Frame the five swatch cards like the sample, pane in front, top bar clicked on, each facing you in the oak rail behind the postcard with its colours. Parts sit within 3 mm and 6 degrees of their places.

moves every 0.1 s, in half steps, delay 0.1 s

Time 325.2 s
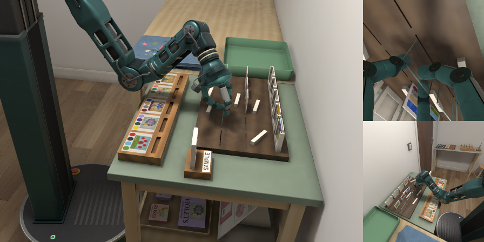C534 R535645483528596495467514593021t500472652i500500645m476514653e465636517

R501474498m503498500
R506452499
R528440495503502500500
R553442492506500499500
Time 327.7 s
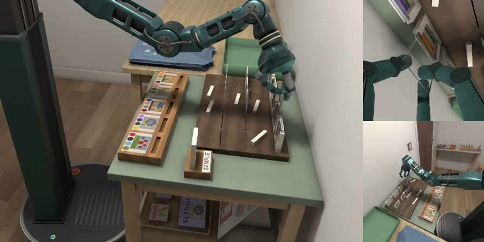C534 R575626475531594510466501594020t500473652i500500646m476514653e494599505

R492500501
R493500496
R496500492
R501500493497500500500
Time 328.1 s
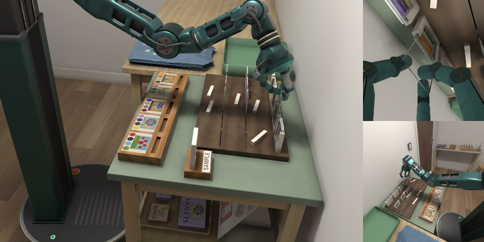C534 R574626475531594510466501594020t500473652i500500646m476514653e493601505

R504500495494500501500
R503504503490500502500
R502506507487500503500
R501510508487500503500
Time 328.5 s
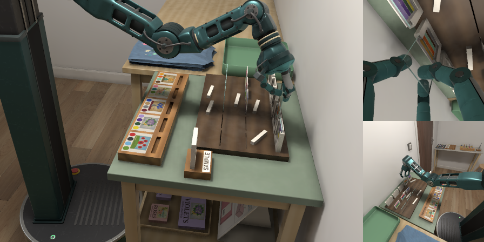C534 R574627474530595505466506594020t500473652i500500646m476514653e494601507

R501510506492500501500
hold
R502502501497500500500
hold
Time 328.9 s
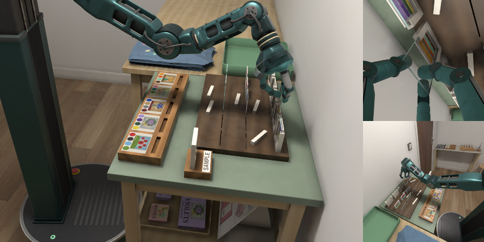C534 R574628475530595500466510594020t500473652i500500646m476514653e494602509

R499500502500500500500
hold
hold
hold
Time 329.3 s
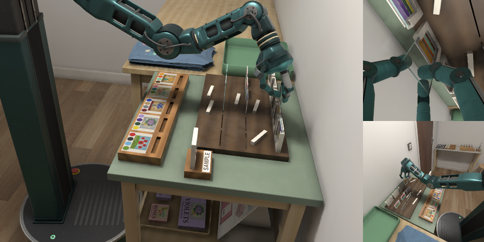C534 R574628475530595500466511593020t500473652i500500646m476514653e494603509

R503514503496500502500
R503530505493500502500
R502540504
R500540500
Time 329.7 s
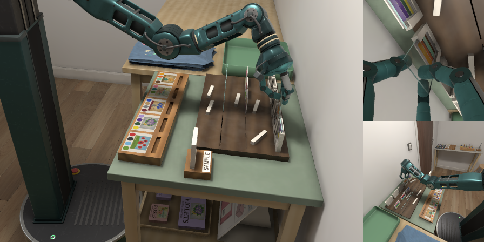C534 R575632476529596497466513593020t500473652i500500646m476514653e493605510

R498526499
R500508500
Rt500499500i497498497
Ri496497496m502499499
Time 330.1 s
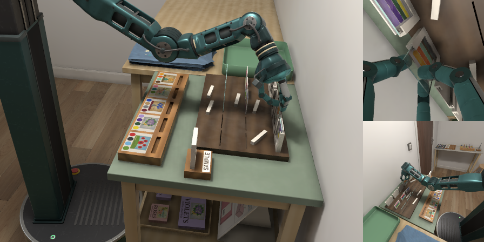C534 R575636476529596497466513593020t500473652i500500646m476514653e492606510

Rt500491500i507504504m494503500
Ri507504503m495503500
Rt500492499i507504504m494503500
Rt500495500i507504503m494503500
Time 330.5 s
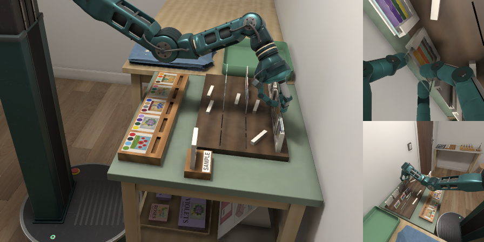C534 R575637476529596497466513593032t500465652i505503648m472516653e492606510

Rt500498500i508504503m496502500
Rt500500501i507504503
Ri505503502
Rt500501500
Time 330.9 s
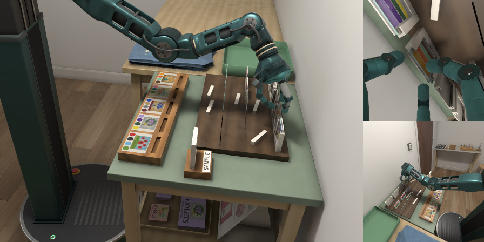C534 R575637476529596497466513593044t500462652i513508652m468518653e492606510

hold
Rm500500499
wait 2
R494484508
R485472521
R469482547499500502500
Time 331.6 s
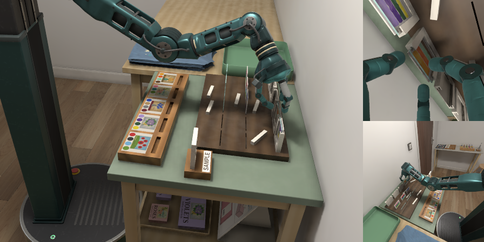C534 R574635477529596497466513593044t500463652i515509652m468518652e492607511

R451504571499502502500
R444514583499502502500
R444516583499502502500
R453514572499502502500
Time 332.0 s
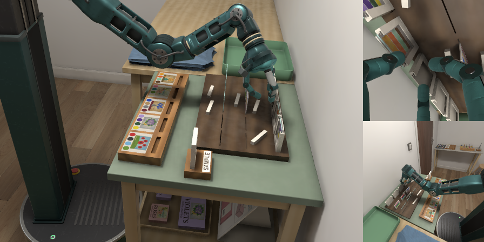C534 R564635492529596495467514593044t500463652i515509652m468518652e485619521

R460512558
R476508535
R490504515
hold
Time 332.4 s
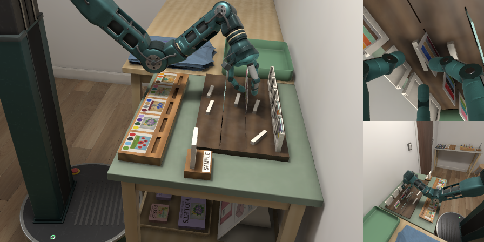C534 R557637502528596495468515594044t500463652i515509652m468518652e482623525

hold
R500500500
hold
R500502500
R500518500
R500534500
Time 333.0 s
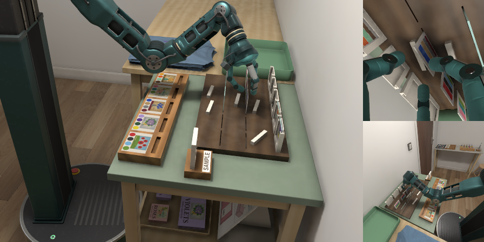C534 R557637502528596495468514594044t500463652i515509652m468518652e481624525

R500540500
R500534500
R500520500
hold
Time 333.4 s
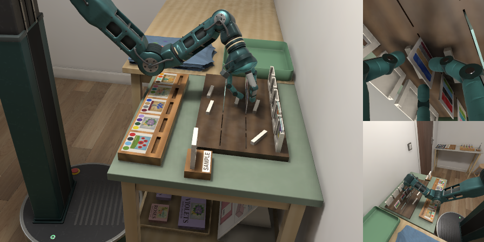C534 R557645502528596495468514594044t500463652i515509652m468518652e479626526

hold
hold
Rt500508501i491495496m505497501
hold
Rt500508500i492495496m505497501
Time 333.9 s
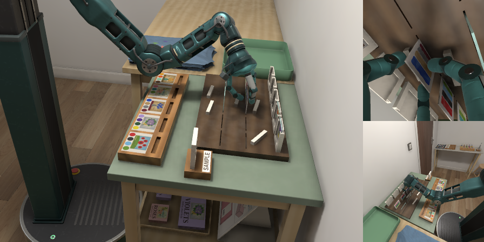C534 R557645502528596495468514594034t500469653i509505650m471517653e479626526

Ri493496496m505497499
Ri493496496m504498499
Ri493496497
Ri495497498
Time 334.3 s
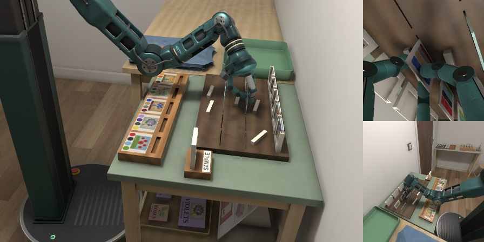C534 R557645502528596495468514594022t500472653i502501646m476514652e479626526

Ri494496497
Ri493496495
Rt500501499i492496494m502499500
Rt500502499i492495494
Rt500503499i492495494m503498501
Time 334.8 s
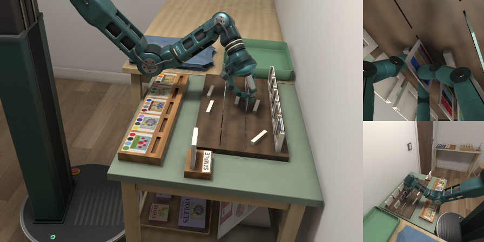C534 R557645502528596495468514593021t500472652i500500645m476514653e479626526

R500496500
R500480500
R503458500
R513442497503502500500
R528436495506502499500
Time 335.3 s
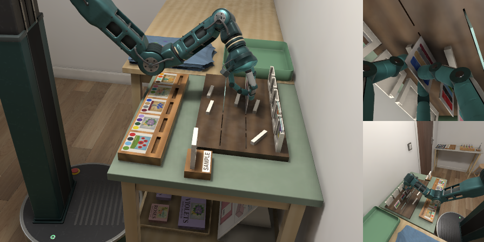C534 R557639502528596495468514594020t500473652i500500645m476514654e482623525

R550440490510500498500
R568446487513498497500
R567456485513500497500
R553466489510500498500
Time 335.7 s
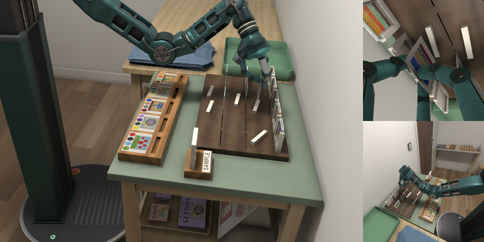C534 R569627500529596502468508594020t500473652i500500645m476514654e493608521

R531480494507500498500
R514490499
hold
R503498500
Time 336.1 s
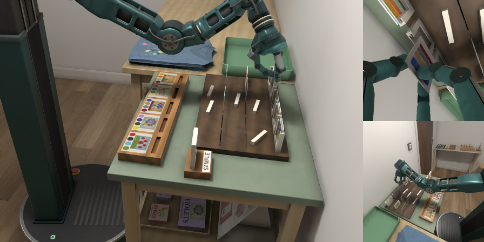C534 R575624499530595506468504595020t500473652i500500645m476514654e496603520

hold
hold
R509504495501498498500
R520510491503496497500
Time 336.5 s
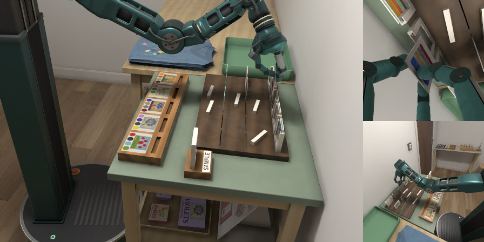C534 R575624499530595506468504595020t500473652i500500645m476514654e496603519

R523512491
R519512493
R509506492
R502502491
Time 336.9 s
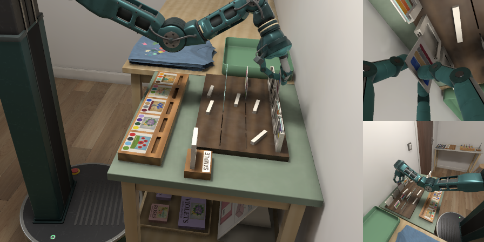C534 R580626497531595508466503594020t500473652i500500645m476514654e497600518

R498500493497500500500
R498502496494500501500
R497504503490500502500
R501506508487500503500
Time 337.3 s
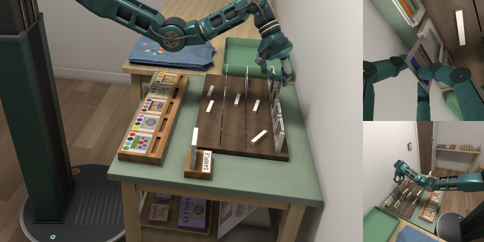C534 R579626496531595505466506594020t500473652i500500645m476514654e497601519

R501508508487500503500
R499510507490500502500
R499508504
hold
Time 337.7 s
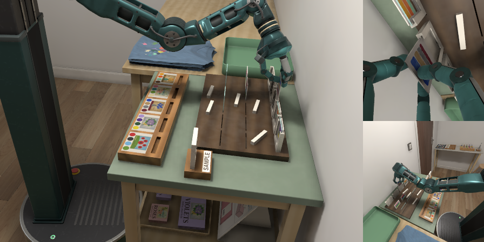C534 R579628497529596498466512593020t500473652i500500645m476514654e497602522

hold
hold
R502520501497498500500
R502540504494498501500
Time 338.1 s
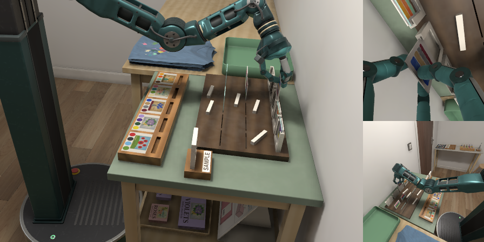C534 R579629497529596497466513593020t500473652i500500645m476514654e496602522

R500552503496500502500
R502546501
R500530500
R500510500
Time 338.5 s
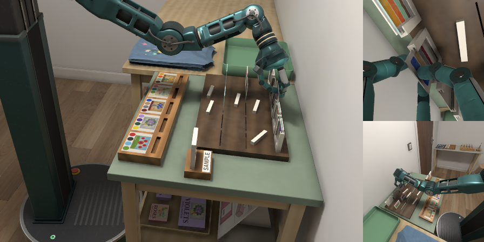C534 R580639498528596496466514593020t500473652i500500645m476514654e495606523

hold
hold
Rt500492500i507504503m495503500
Rt500493499m495503499
Rt500494498i507504503
